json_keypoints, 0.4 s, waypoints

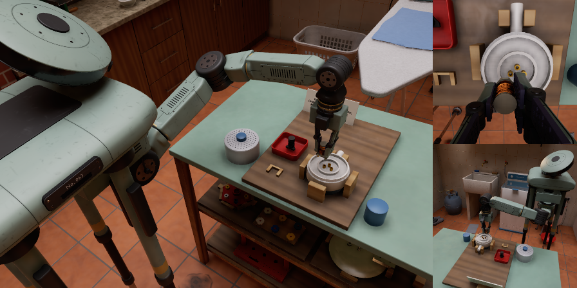R 569 -423 988, -1 1 -100, -5 -100 -1, 21. Camera -187 -663 1696, 58 49 -66, 57 -81 -10
{"arm": {"points": [569.7, -424.2, 1108.4, 570.0, -403.0, 988.6, 568.2, -443.7, 988.3]}}

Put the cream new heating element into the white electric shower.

{"arm": {"points": [573.9, -444.7, 1090.4, 574.6, -429.9, 970.5, 573.5, -458.7, 970.4]}}
